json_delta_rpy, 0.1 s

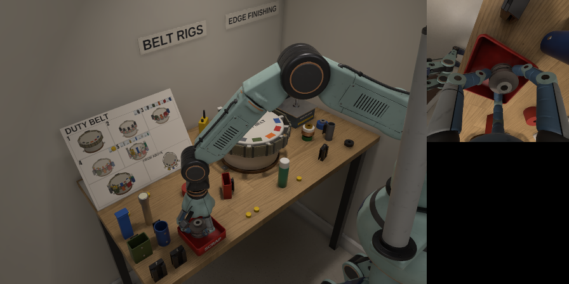R 321 473 37, 0 1 -100, 100 6 0, 46, tips 0 -22 146, 31 19 146, -30 18 146. Camera -252 790 832, 67 -45 -59, -58 -81 -4

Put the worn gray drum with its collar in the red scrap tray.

{"arm": {"position": {"x": -0.1, "y": 0.0, "z": -2.5}, "grip": 0.21}}
